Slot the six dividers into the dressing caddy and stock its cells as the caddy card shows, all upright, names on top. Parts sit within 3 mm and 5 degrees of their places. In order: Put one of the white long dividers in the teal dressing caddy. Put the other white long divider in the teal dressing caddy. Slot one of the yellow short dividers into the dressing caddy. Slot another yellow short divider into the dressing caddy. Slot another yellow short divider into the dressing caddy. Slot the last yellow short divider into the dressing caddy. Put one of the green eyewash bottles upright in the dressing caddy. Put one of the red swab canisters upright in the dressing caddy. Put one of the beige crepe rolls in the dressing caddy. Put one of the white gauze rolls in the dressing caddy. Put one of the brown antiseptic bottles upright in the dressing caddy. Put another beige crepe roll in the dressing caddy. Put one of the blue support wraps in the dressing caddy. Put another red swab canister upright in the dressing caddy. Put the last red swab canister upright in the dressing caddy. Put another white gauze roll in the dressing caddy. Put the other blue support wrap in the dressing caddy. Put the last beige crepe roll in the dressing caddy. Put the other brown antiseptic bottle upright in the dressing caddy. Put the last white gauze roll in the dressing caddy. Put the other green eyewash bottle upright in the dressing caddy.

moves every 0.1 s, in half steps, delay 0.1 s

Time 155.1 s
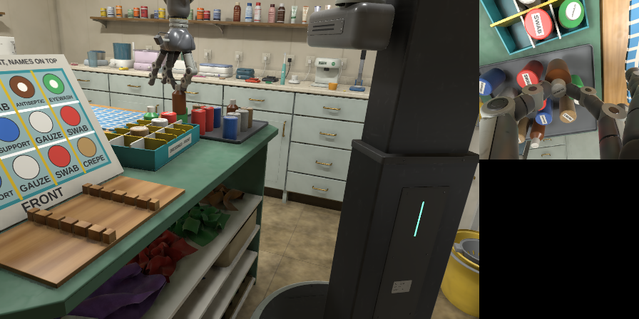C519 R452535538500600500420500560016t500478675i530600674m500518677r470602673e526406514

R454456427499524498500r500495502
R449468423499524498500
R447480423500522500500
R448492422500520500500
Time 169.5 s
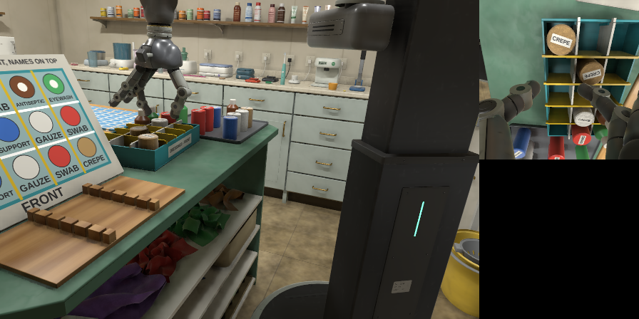C519 R453545472499600500404499530055t500460676i530621661m500538678r470622659e514401486

R533496604500508500500i500503497
R533498604500506500500
R533498604502506499500i500503497
R531498605502508499500i500503497
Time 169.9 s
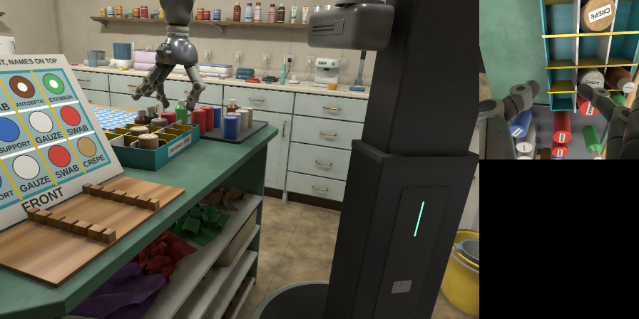C519 R460545495499600500406499535055t500460676i530619662m500538678r470622659e521398498

R532496602500508500500i500503497
R532496602499506498500i500503497
R533498604499506498500i500503497
R533498604500508500500
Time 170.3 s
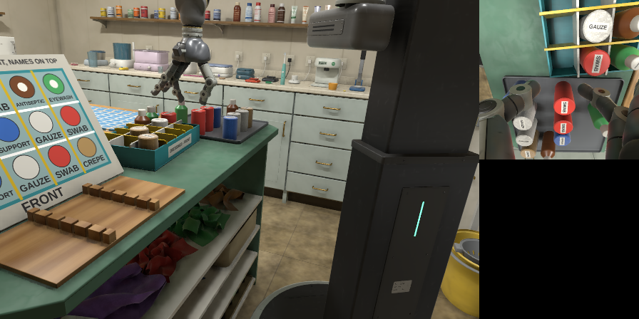C519 R467544519500600500408500540055t500460676i530617664m500538678r470622659e529398509

R533498604502508499500i500505496
R532496602502506499500i500506495e536512548
R532498602500506500500e536516548
R532500602500508500500i500505496e531518542
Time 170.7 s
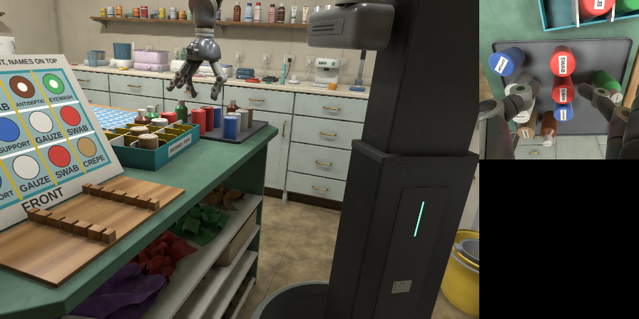C519 R475543542500600500410500544055t500460676i530618663m500538678r470622659e537401520

R529502592501506502500i500505496
R525504578500506500500
R518508561i500503497
R512512543502502499500i500503497
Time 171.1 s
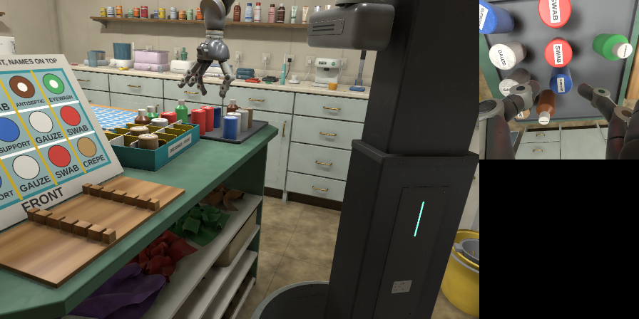C519 R481544561500600499413501549055t500460676i530622659m500538678r470622659e543405529

R506510523503502501500
R503504508i500504496
hold
hold
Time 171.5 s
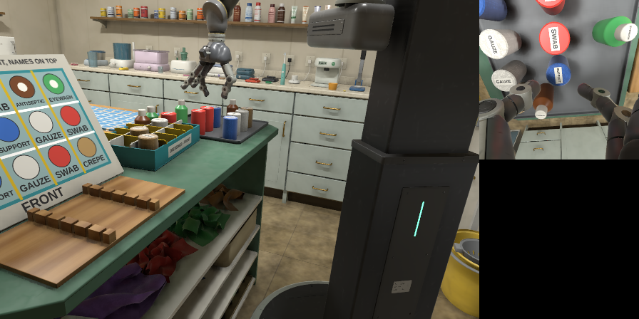C519 R482546565500600500413500550055t500460676i530622660m500538678r470622659e544408531

R499514498
R501530497i500505496
R502542499
R500546500i500503497
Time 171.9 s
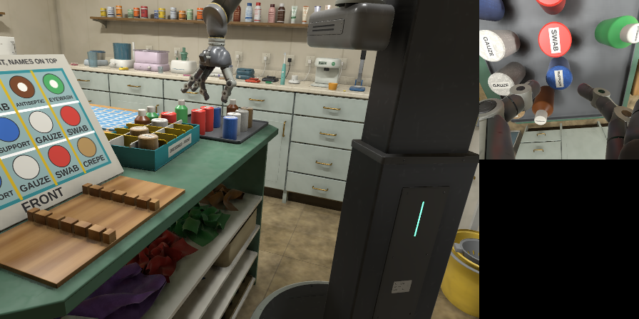C519 R482550565500600500413500550055t500460676i530623658m500538678r470622659e543410532

R499540498
R499528498
R500514500
R501504502
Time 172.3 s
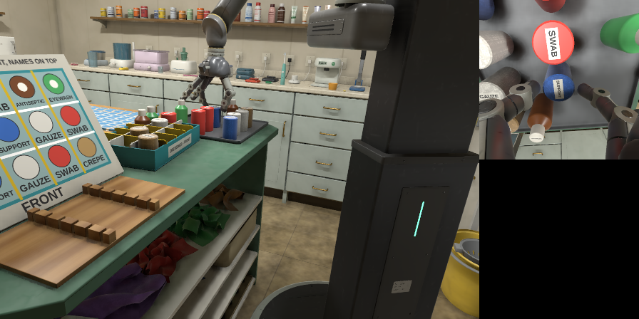C519 R482558565500600500413500550055t500460676i530625656m500538678r470622659e540415534

hold
hold
Rt500505500m500495500r500503498
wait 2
Rt500505500m500495500
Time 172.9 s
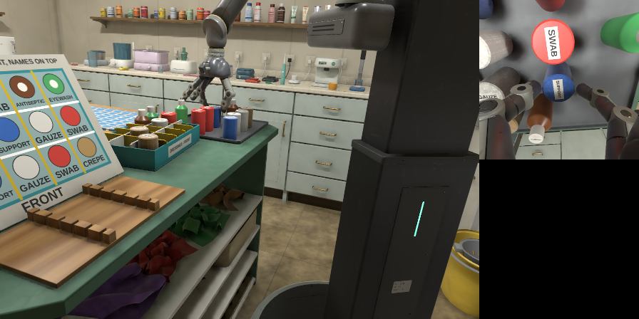C519 R482558565500600500413500550050t500462676i530625656m500535678r470623658e540416534

Rt500505500m500495500
Rt500501500m500499500
Rt500510497i500496504m500483495r500497503
Rt500521493i500493506m500467488r500493506
Rt500527491i500493506m500459483r500493506
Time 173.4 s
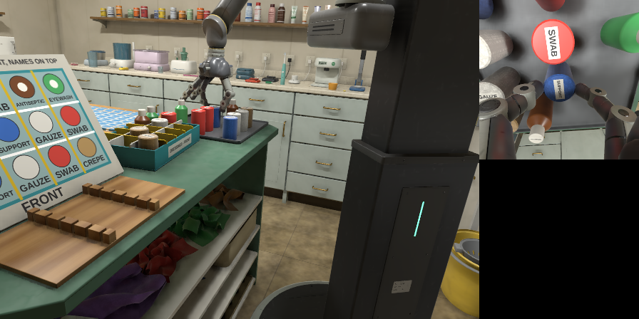C519 R482558565500600500413500550045t500465676i530625656m500533678r470624657e540416534

Rt500525491i500492506m500462484r500492506
R500490500t500526492i500492506m500462485r500492506
R500470500t500524492i500492506m500464486r500492506
R502450499500498500500i500492505m500465486r500492505
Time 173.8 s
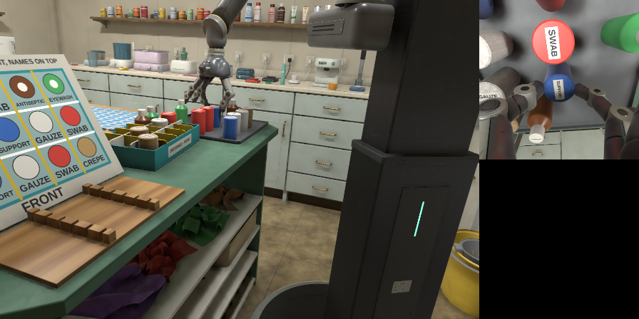C519 R482558565500600500413500550041t500466675i530616664m500531677r470615665e540415534

R502434499500496500500t500523493i500492505m500465487r500492505
R499420498498494501500i500492505m500466487r500492505
R495410493498494501500t500522493i500492505r500492505
R489414476499494498500i500492504r500492504
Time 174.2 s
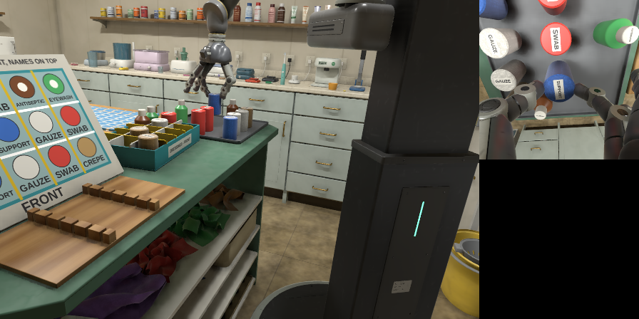C519 R482544565499600500412499547041t500467675i530606671m500531678r470606671e545406531

R472434446499492498500
R459462424499492498500i500496502m500467488r500496502
R454488415499492498500i500496502r500496502
R453504411500492500500
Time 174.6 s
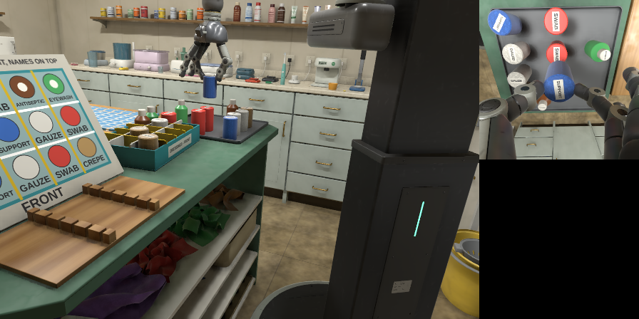C519 R478530557499600500410499543041t500467675i530598675m500531678r470598675e545396523

R453508411500494500500e466502472
R453508411500494500500e466504472
R453508411500492500500e462504470
R452508409500492500500
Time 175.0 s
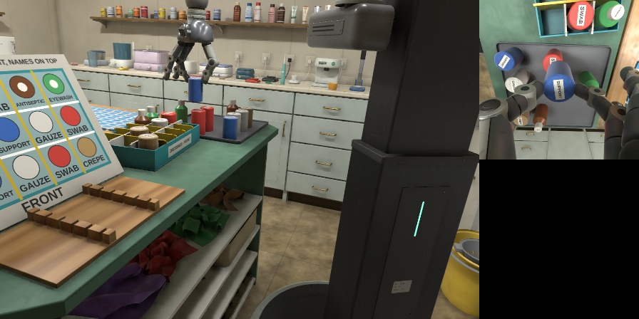C519 R466531534500600500407500537041t500467675i530595676m500531678r470595676e537396516

R453508411498494501500
R453508411498492501500
R453508411500492500500
R455508410500494500500
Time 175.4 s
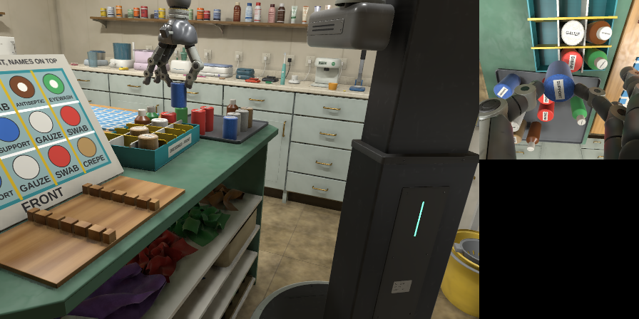C519 R455532514500600500405500531041t500467675i530595676m500531678r470595677e529398508

R454508413500494500500
R460508421499492503500
R465508432499494503500
R474510448
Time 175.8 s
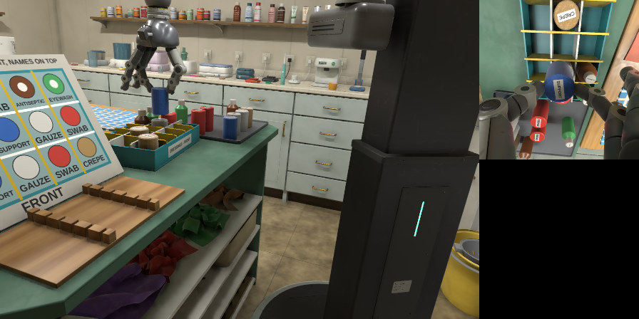C519 R445535495500600500404500526041t500467675i530595676m500531678r470595677e520401500

R483518465
R490518482
R497508495
hold
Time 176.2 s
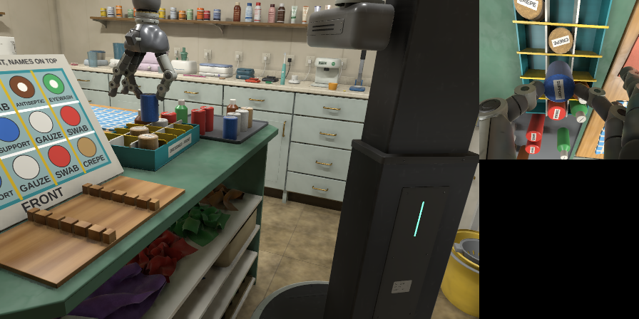C519 R440538487500600500403500526041t500467675i530595676m500531678r470595677e515404495

hold
hold
R501514502
R501532502
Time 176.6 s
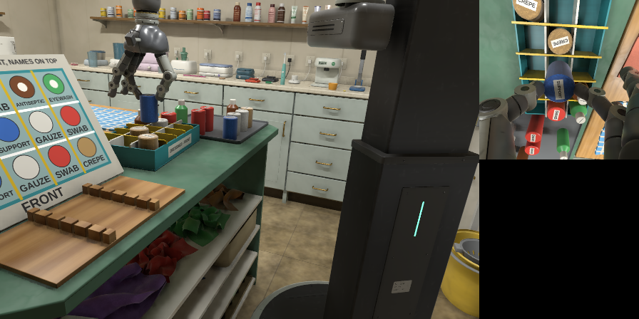C519 R440538487499600500403499526041t500467675i530595676m500531678r470595677e515404496

R501550502
R500558500502500499500
R502560499
R502554499
